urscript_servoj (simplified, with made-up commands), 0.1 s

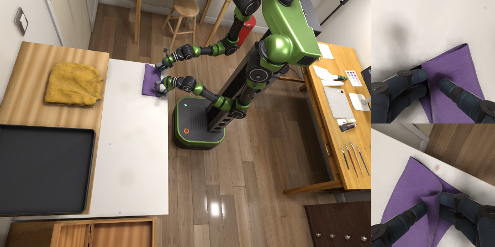R joints -24 -17 118 -7 -34 171, 494 -78 832, 50 -1 -87, -75 -50 -43, 14, tips 0 -16 145, 12 16 146, -12 15 146. L joints -20 -18 119 -3 -33 167, 494 101 831, 50 2 -87, 76 -48 43, 14, tips 0 16 144, 12 -15 146, -12 -15 146. Torso joints 593. Base. Camera 644 854 2041, -24 -40 -89, -97 3 25
right: servoj([-0.4175, -0.2920, 2.0604, -0.1160, -0.5997, 2.9759])
right: rq_move(226)
right: set_thumb([0.000, -0.016, 0.145])
right: set_index([0.012, 0.016, 0.146])
right: set_middle([-0.012, 0.015, 0.146])
left: servoj([-0.3504, -0.3133, 2.0731, -0.0453, -0.5847, 2.9070])
left: rq_move(226)
left: set_thumb([0.000, 0.016, 0.144])
left: set_index([0.012, -0.015, 0.146])
left: set_middle([-0.012, -0.015, 0.146])
set_torso([0.593])
set_base([0.000, 0.000, 0.0000])

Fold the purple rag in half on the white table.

right: servoj([-0.4264, -0.2900, 2.0657, -0.1286, -0.6079, 2.9899])
right: rq_move(204)
right: set_thumb([0.000, -0.022, 0.146])
right: set_index([0.012, 0.020, 0.146])
right: set_middle([-0.012, 0.021, 0.146])
left: servoj([-0.3569, -0.3133, 2.0799, -0.0558, -0.5918, 2.9183])
left: rq_move(202)
left: set_thumb([0.000, 0.023, 0.146])
left: set_index([0.012, -0.021, 0.147])
left: set_middle([-0.012, -0.021, 0.147])
set_base([0.000, 0.000, -0.0002])
